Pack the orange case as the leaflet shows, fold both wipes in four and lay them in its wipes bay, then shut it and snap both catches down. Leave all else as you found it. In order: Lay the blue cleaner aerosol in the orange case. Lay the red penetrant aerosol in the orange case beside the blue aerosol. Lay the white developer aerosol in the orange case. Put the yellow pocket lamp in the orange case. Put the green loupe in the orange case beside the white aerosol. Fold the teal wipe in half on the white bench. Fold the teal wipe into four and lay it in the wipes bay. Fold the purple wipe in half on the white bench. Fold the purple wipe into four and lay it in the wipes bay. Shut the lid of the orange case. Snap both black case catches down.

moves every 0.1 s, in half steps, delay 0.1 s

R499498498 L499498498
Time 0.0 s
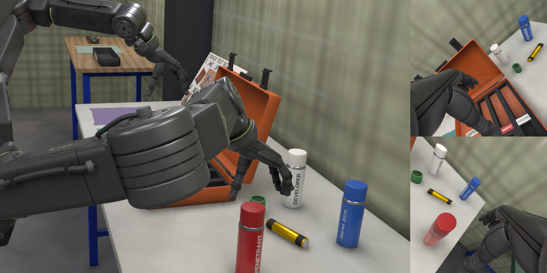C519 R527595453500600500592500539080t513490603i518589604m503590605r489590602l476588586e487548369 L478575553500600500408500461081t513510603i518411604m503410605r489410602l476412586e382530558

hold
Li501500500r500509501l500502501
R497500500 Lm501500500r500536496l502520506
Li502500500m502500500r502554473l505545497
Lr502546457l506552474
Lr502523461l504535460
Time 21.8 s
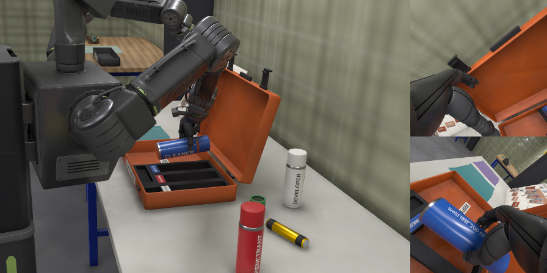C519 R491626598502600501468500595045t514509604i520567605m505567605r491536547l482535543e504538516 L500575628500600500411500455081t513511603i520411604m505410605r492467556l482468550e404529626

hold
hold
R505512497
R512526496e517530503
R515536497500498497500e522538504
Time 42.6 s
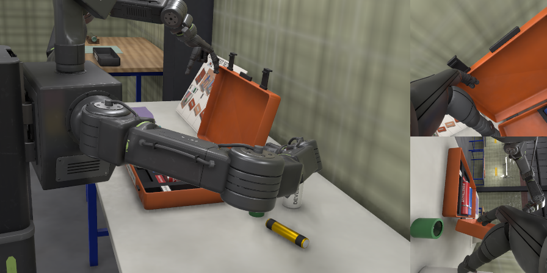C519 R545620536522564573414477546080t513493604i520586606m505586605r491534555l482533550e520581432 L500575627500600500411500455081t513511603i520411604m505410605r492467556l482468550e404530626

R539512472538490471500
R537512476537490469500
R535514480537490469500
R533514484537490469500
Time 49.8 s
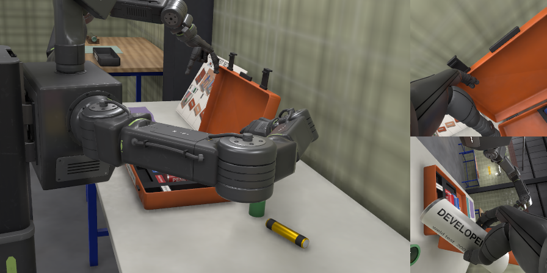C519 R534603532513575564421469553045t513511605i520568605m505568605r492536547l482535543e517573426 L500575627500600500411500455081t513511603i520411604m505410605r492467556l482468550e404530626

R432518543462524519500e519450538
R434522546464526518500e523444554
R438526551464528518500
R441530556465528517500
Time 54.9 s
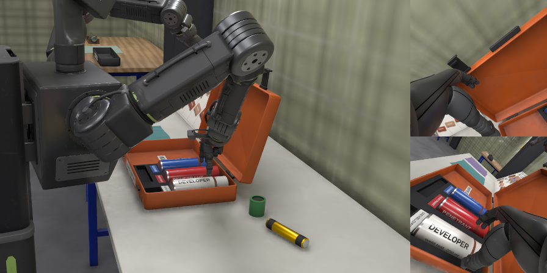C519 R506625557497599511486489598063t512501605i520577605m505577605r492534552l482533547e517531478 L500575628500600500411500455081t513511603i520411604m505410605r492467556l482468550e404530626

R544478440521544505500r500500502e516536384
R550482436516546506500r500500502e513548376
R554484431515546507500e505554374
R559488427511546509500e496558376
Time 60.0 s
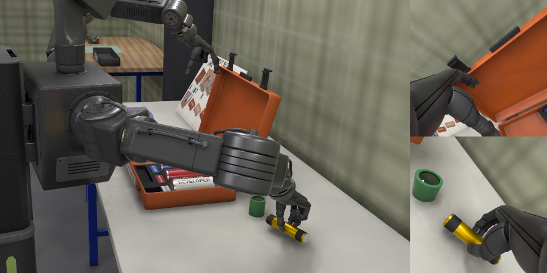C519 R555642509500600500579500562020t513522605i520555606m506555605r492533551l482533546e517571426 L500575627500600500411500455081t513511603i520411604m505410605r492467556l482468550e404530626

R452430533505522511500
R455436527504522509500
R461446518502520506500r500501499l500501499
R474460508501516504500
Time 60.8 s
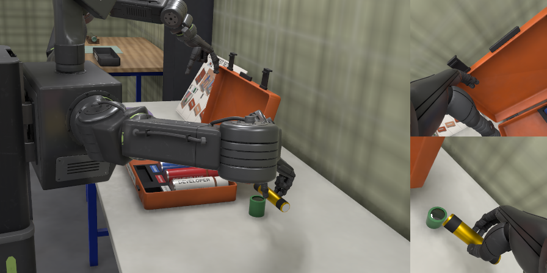C519 R545625515492600505589505546020t513522604i520555606m506555605r492534548l482535544e518566428 L500575627500600500411500455081t513511603i520411604m505410605r492467556l482468550e404530626

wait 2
Rr499501499
B498505500
B494513500
B490522500
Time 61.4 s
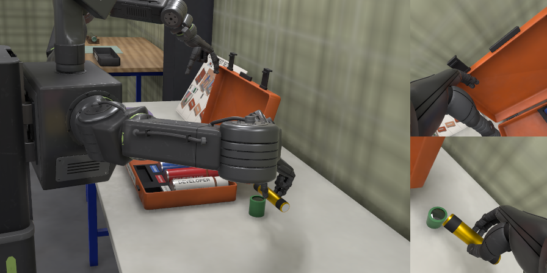C519 R545625515492600505589505546020t513522605i520555606m506555605r491536547l481535543e517566428 L500575627500600500411500455081t513511603i520411604m505410605r492467556l482468550e403530627

B486531500
B482539499
B478546499
B476552499
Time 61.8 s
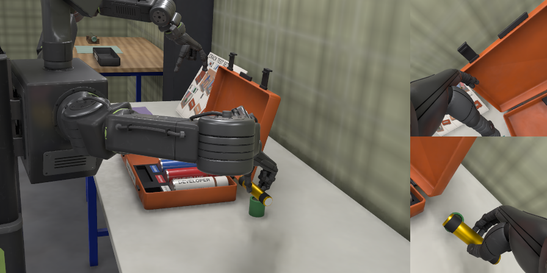C519 R534625524492600505589505546020t513522605i520555606m506555605r491536547l481535543e506566437 L489575636500600500411500455081t513511603i520411604m505410605r492467556l482468550e392530635

B474556499
B472559499
B471562499
B471563499
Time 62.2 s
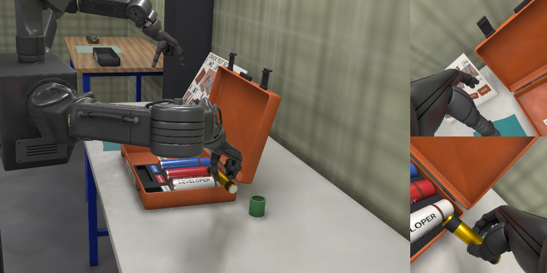C519 R510625542492600505589505546020t513522605i520555606m506555605r491536547l481535543e479566457 L466575654500600500411500455081t513511603i520411604m505410605r492467556l482468550e366530656

B472561499
B473558499
B475555499
B477550500
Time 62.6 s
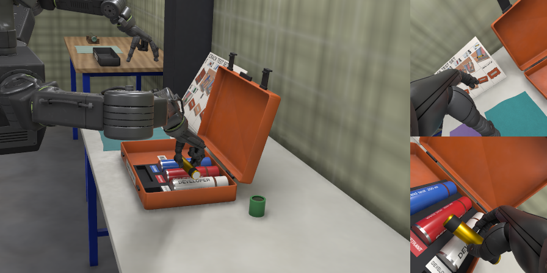C519 R490625558492600504589505546020t513522605i520555606m506555605r491536547l481535543e463566471 L446575671500600500410500456081t513511603i520411604m505410605r492467556l482468550e350530670

B480543500
B483536499
B487528499
B491519500
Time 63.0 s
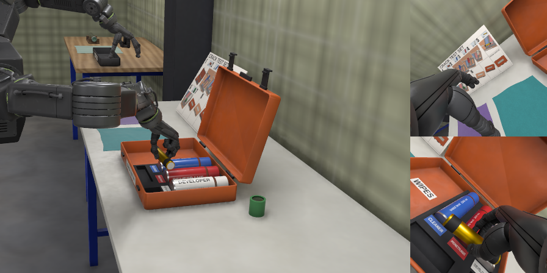C519 R473625572492600504589505545020t513522605i520555606m506555605r491536547l481535543e446566484 L430575684500600500410500456081t513511603i520411604m505410605r492467556l482468550e334530683

B495510500
Rt503518495i498490497
hold
hold
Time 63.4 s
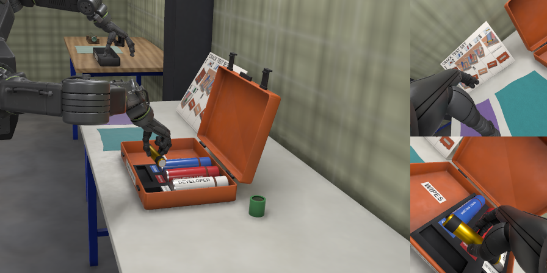C519 R469625575492600504589505545020t513522605i520555606m506555605r491536547l481535543e441567487 L425575687500600500410500456081t513511603i520411604m505410605r492467556l482468550e329530687

hold
hold
R482498513502504503500
R468500525505508507500
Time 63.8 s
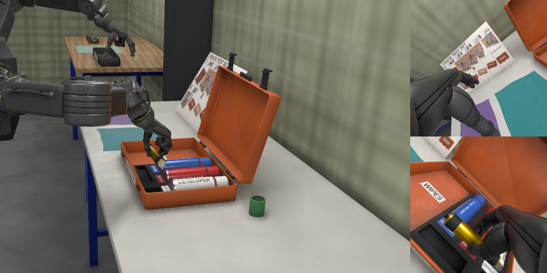C519 R469625574492600505589505545020t514522605i519555606m505555605r491536547l481535543e441566487 L426575687500600500410500456081t513511603i520411604m505410605r492467556l482468550e329530687

R454500535505514511500
R449500536504518509500
R458508527505518507500
R471518515503516505500
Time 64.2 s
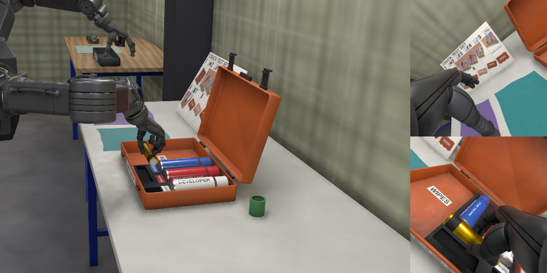C519 R463625579488599508592508539020t514522605i519555606m505555605r491536547l481535543e444566492 L426575687500600500410500456081t513511603i520411604m505410605r492467556l482468550e329530687

R486518505t501518494
R494510499501506502500
hold
hold
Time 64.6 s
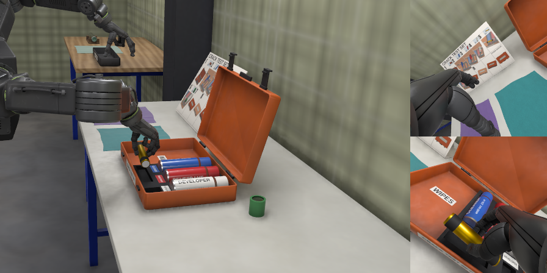C519 R460628581486599510594510533020t514522605i519555606m505555605r491536547l481535543e446567494 L426575687500600500410500456081t513511603i520411604m505410605r492467556l482468550e329530687

hold
R501514494500498500500
R503530490500494500500
R505540487502494499500
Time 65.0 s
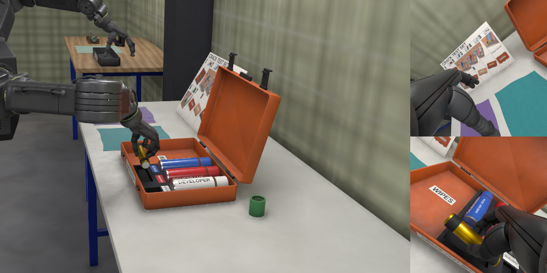C519 R460629581486599510594510533020t514522604i519555606m505555605r491536547l481535543e446567494 L425575687500600500410500456081t513511603i520411604m505410605r492467556l482468550e329530687

R505538487502494499500e496514491
R503532490t500518494e499510498
R501526494
R501518494
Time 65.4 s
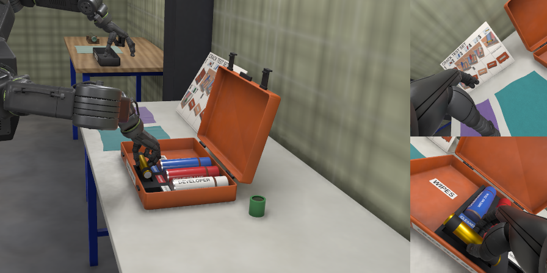C519 R461636579486599510593509536020t513522604i519555606m505555605r491536547l481535543e445570493 L426575687500600500410500456081t513511603i520411604m505410605r492467556l482468550e329530687

R501510492
R500502490
R499500491499500498500
R498502497489500495500
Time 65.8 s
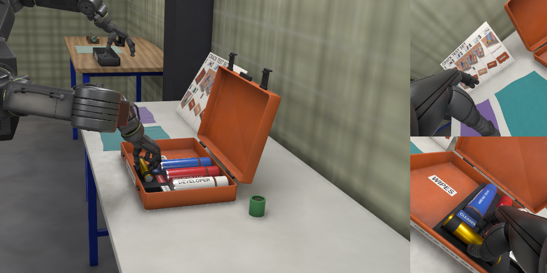C519 R461638578486599510593509536020t513522604i519555606m505555605r491536547l481535543e445571492 L426575687500600500410500456081t513511603i520411604m505410605r492467556l482468550e329530687

R498508504481500494500
R499510506478500493500
R498508504481500494500
R497504502
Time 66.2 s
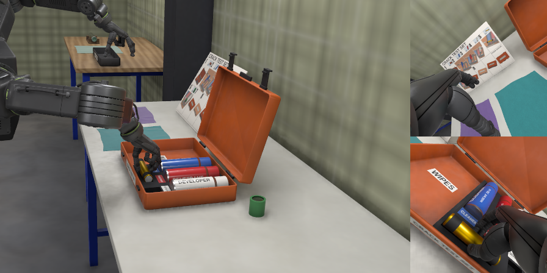C519 R461639578489599501593510535020t513522604i519555606m506555605r491536547l481535543e447570496 L426575687500600500410500456081t513511603i520411604m505410605r492467556l482468550e329530687

R497500500493500497500
hold
hold
hold
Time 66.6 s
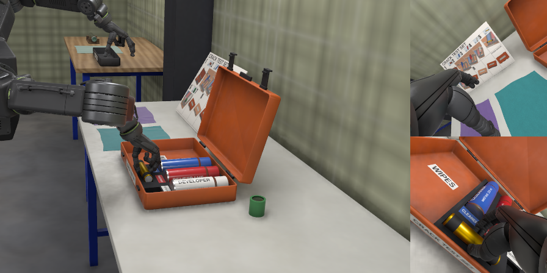C519 R461640579491600496593510535020t513522604i519555606m506555605r491536547l481535543e448570499 L426575687500600500410500456081t513511603i520411604m505410605r492467556l482468550e329530687

Rt500509498i500495499m500496499
Rt500501500i500499500m500499500
R499496498t500499500i500501500m500501500
R499492498t500499500i499502500m500502500
R499478498t500498500i500502500m500502500
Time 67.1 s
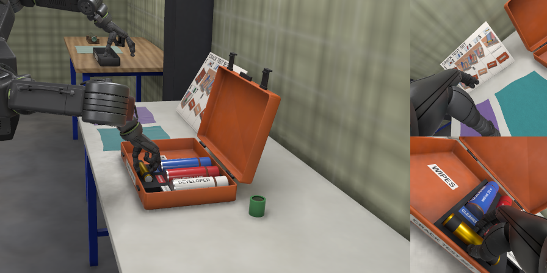C519 R461640578491600496593510535023t513521605i520556606m506556606r491536547l481535543e448570499 L426575687500600500410500456081t513511603i520411604m505410605r492467556l482468550e329530687

R500460497t500497500i500504500m500504500r500500501l500500501
R509442491500506503500t500492500i500509500m500509500r500499503l500499503
R526434482499512506500t500487500i500513500m500513500r501497504e487466482
R560446463497522507500t500484500i500516500m500517500r500499505l501498504
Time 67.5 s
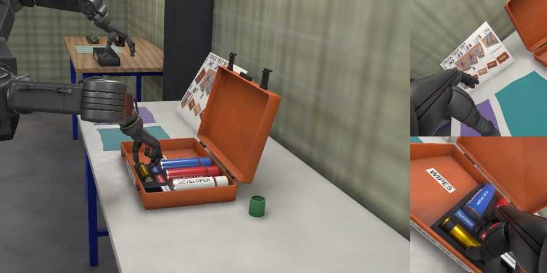C519 R462634578491599496594510534030t513518605i519560606m506560606r491536548l481535543e447568498 L426575687500600500410500456081t513511603i520411604m505410605r492467556l482468550e329530687

R590466444497528510500t500486500i501514500m500514500l501500502
R611484432495530511500i501509499m500509499r500500502
R622492427496528508500r500500502l500500501
R625494427495526503500e498498497
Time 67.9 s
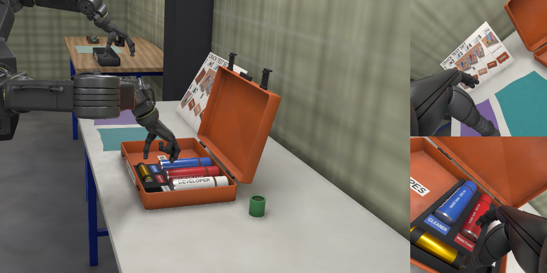C519 R474627571485599497597516520063t513501605i520577606m506577606r491534552l482534547e445565493 L425575687500600500410500456081t513511603i520411604m505410605r492467556l482468550e329530687

R626494429496524501500r500500502l500500501
R625492432496520498500r500500502l500500501
R625490432498518494500l500500501
R625488434498516490500l500500501
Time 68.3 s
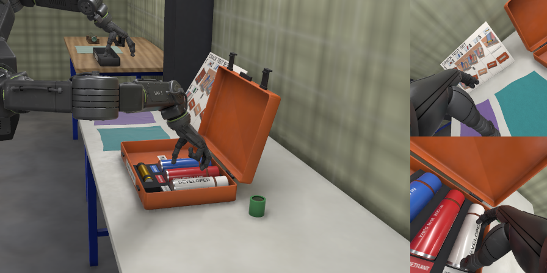C519 R496626559481598497598519506066t513500605i520579605m506579605r492534555l482534548e444565493 L426575687500600500410500456081t513511603i520411604m505410605r492467556l482468550e329530687

R625486434498516487500
R623486438499514484500l501500501
R620484441500512483500e520504539
R610486448499510481500
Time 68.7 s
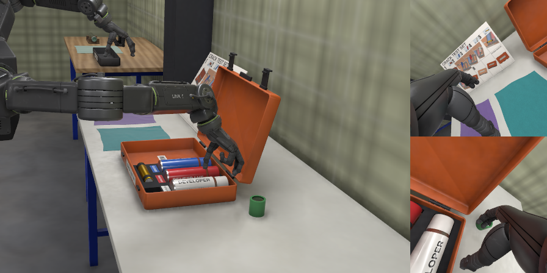C519 R517624548486599498599514497066t513500605i520579605m506579605r492534555l482533549e447566496 L426575687500600500410500456081t513511603i520411604m505410605r492467556l482468550e329530687

R597486454501508480500l500499501
R580494464502508482500
R559500473501508484500
R536504485499506488500
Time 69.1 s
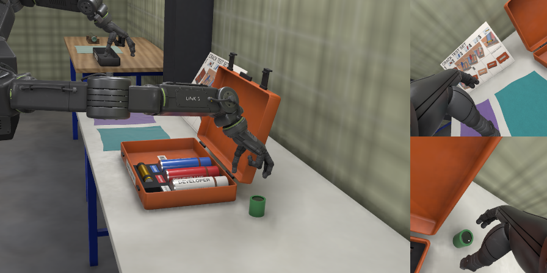C519 R535622540495600500600505492066t513500605i520579605m506579605r492534556l482533550e449568503 L426575687500600500410500456081t513511603i520411604m505410605r492467556l482468550e329530687

R517502493
hold
R500498500500500497500
hold
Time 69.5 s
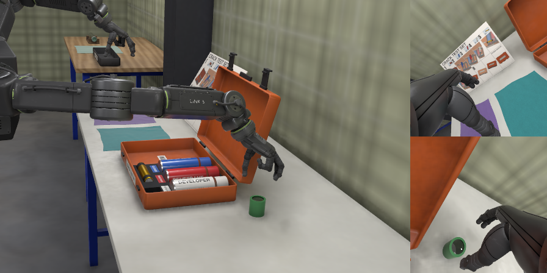C519 R540623538499600499599501489066t513500605i520579605m506579605r492534556l482532550e450569505 L426575687500600500410500456081t513511603i520411604m505410605r492467556l482468550e329530687

hold
R497526500i500499500m500499500
R494552499t500506500i500496500m500497500r500500499l500500499
R494574499t500501500i500497500r500499500l501500500
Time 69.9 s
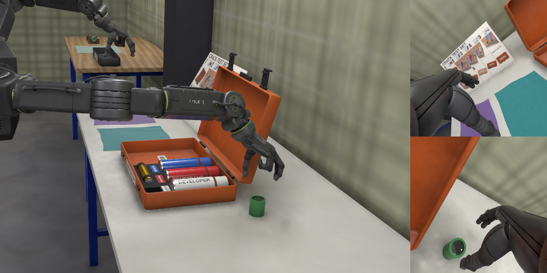C519 R540624538500600500599500489066t513500605i520579605m506579605r492534556l482532550e450569505 L426575687500600500410500456081t513511603i520411604m505410605r492467556l482468550e329530687

R494578499t500503500i500497500r500500499
R496572498i500499500r500500501e506528515 Le506500498
R497558500t500501500
R497536500i500501500
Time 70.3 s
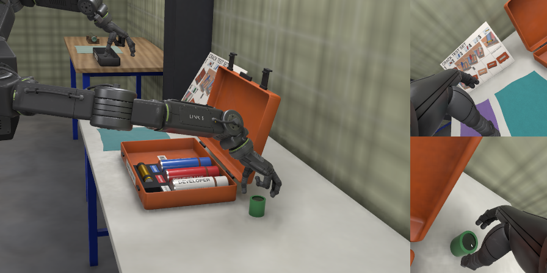C519 R540636538500600500599500489060t513503605i520575605m506576605r492534555l483532550e451575506 L426575687500600500410500456081t513511603i520411604m505410605r492467556l482468550e329530687

R497516500
hold
hold
hold
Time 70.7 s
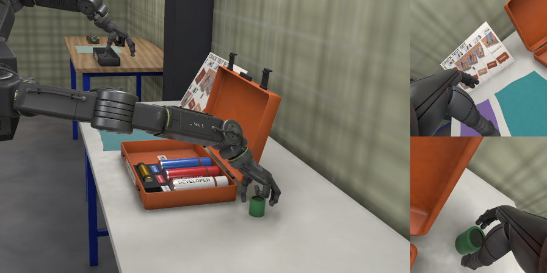C519 R540641538500600500599500489060t513503605i520576605m506576605r492534556l483532550e451576507 L426575687500600500410500456081t513511603i520411604m505410605r492467556l482468550e329530686

R497500500t500502500i500496500m500497500
R497502500t500504500i500494500m500495500
Ri500494500
Rt500504500i500494500m500495500
Rt500504500i500494500m500495500
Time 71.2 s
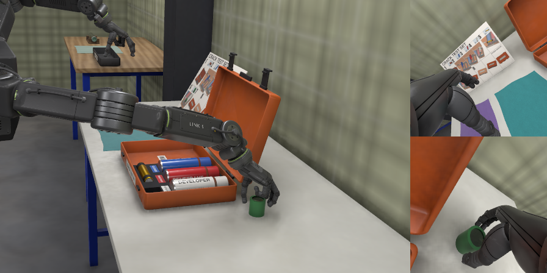C519 R540642538500600500599500489052t513507605i520570605m506571605r492534556l483532550e451577507 L426575687500600500410500456081t513511603i520411604m505410605r492467556l482468550e329530686

Rt500504500i500495500m500495500
Rt500504500i500495500m500495500
Rt500504500i500495500m500495500
Rt500504500i500495500m500495500
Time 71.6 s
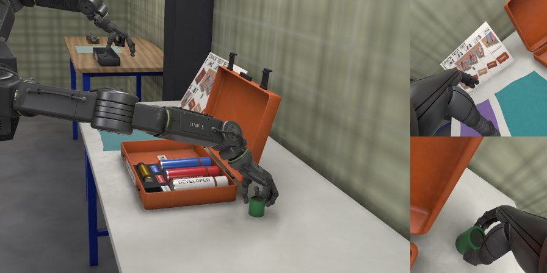C519 R540642538500600500599500489041t513511605i520564605m506566605r492534556l483532550e451577507 L426575687500600500410500456081t513511603i520411604m505410605r492467556l482468550e329530686

Rt500504500i500495500m500495500
Rt500499500i500501500m500495500
Rt500504500i499499500m500499500r500500499
Rt501511498i499496499m500497499r500500498l500500499
Rt501519497i499492499m499495498r500500497l500500498
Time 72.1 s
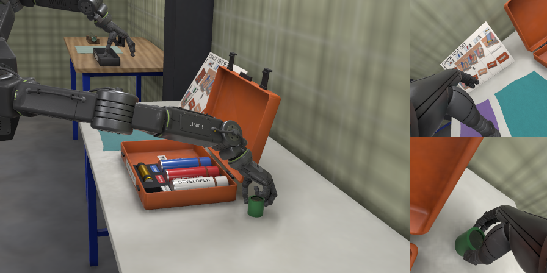C519 R540642538500600500599500489038t513511605i520562605m506562605r492534556l483532550e451577507 L426575687500600500410500456081t513511603i520411604m505410605r492467556l482468550e329530686

Rt501514498i499493499
R497494500t500513498i499492499m500493498r500500497l501500498
R497472500m500493498l501500498
R497446500498500497500t501514498r500500498
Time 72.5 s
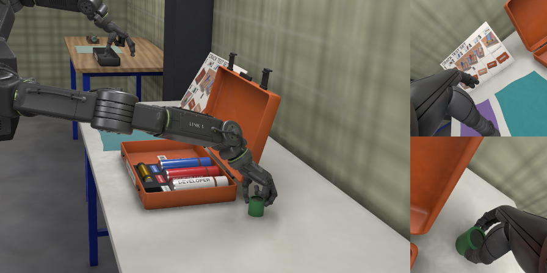C519 R540641538500600500599500489036t513513605i520562606m505562605r492534553l483532548e451577507 L426575687500600500410500456081t513511603i520411604m505410605r492467556l482468550e329530686

R490430497495496486500i499492498r500500498l500500498
R482426495490490475500
R471434496487482468500t501516497i499491498m500492498r500500498l500500498
R461442500484476467500t501518497i499490498r500500498
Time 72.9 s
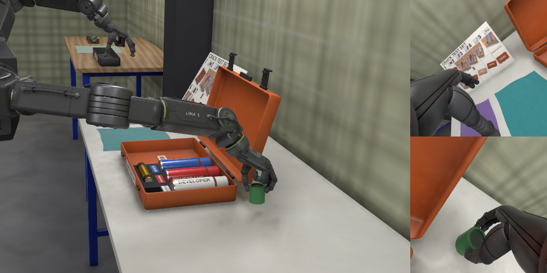C519 R539631538509600496599491492035t513513605i520561605m505561605r492533550l482533546e450572502 L426575687500600500410500456081t513511603i520411604m505410605r492467556l482468550e329530686

R453454503484468470500t501519496m500491497l500501498
R449462504481464477500r500501498e462486439
R445468505481460484500
R441472507480458489500l500501499
